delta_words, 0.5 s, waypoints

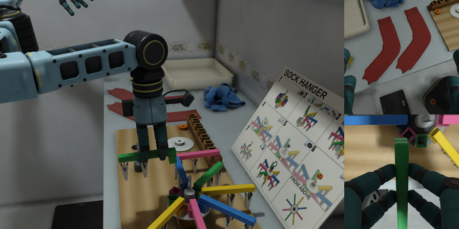R -43 367 618, 4 100 -1, 18 -1 -98, 7, tips 18 -11 130, 19 12 131, -19 12 131, -19 -11 130. L -329 135 1270, 68 73 -3, -14 9 -99, 112, tips 19 66 131, 19 -66 131, -19 -66 131, -19 66 131. Base. Camera 1339, 0 41 91, 100 0 0

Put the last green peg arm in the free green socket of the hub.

R right 3 down 54 near 41 tipaway 1 tipleft 3 close 7t500528483i500459469m500460470r500538472 L right 0 tipaway 0 B500500500
